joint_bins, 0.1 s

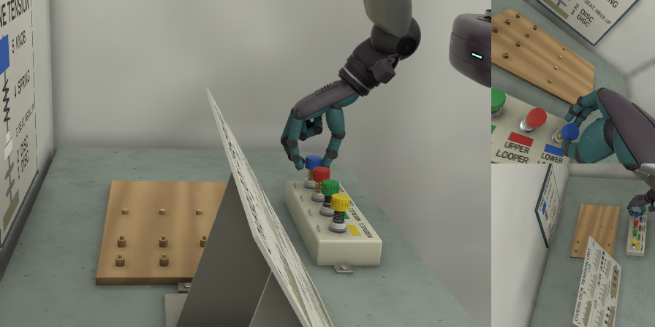R joints -13 64 -27 141 -18 -62 27, 350 -58 74, 0 -1 -100, 100 -8 0, 25, tips 13 26 124, 24 67 126, 6 65 125, -10 43 56, -22 42 51. Torso joints 842. Base. Camera 511 1062 423, -4 -95 -30, -100 3 5

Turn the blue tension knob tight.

131 131 117 118 92 120 115 68 128 128 128 128 128 128 128 129 128 128 127 130 128 127 129 128 128 128 128
